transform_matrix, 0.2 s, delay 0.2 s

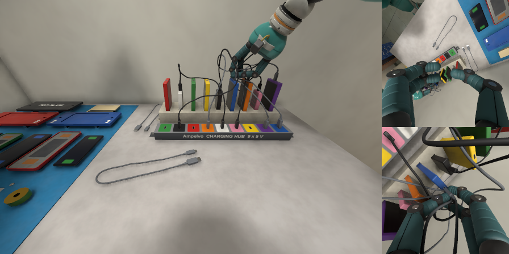R 649 -160 173, 49 32 -81, 44 71 55, 0, tips 0 1 140, 12 12 148, -12 -9 140. L 468 173 368, 1 -27 -96, 64 74 -20, 16, tips 0 18 130, 12 -16 131, -12 -16 131. Base. Head 0 33. Camera 195 0 261, 84 0 -54, 0 -100 0
right matrix: -0.748 0.443 0.494 0.649 0.630 0.708 0.319 -0.160 -0.209 0.550 -0.809 0.173; gripper: 0.000; thumb: 0.000 0.001 0.140; index: 0.012 0.012 0.148; middle: -0.012 -0.009 0.140
left matrix: -0.764 0.645 0.006 0.468 0.620 0.738 -0.267 0.173 -0.177 -0.201 -0.964 0.368; gripper: 0.016; thumb: 0.000 0.018 0.130; index: 0.012 -0.016 0.131; middle: -0.012 -0.016 0.131
base: 0.000 0.000 0.000
head: -0.001 0.576

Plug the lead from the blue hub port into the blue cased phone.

right matrix: -0.726 0.484 0.489 0.650 0.650 0.715 0.257 -0.158 -0.225 0.505 -0.834 0.175; thumb: 0.000 0.026 0.122; index: 0.012 -0.023 0.128; middle: -0.012 -0.022 0.132
left matrix: -0.764 0.645 0.006 0.470 0.620 0.738 -0.267 0.173 -0.176 -0.201 -0.964 0.368; gripper: 0.017; thumb: 0.000 0.018 0.129; middle: -0.012 -0.016 0.130
head: -0.002 0.575
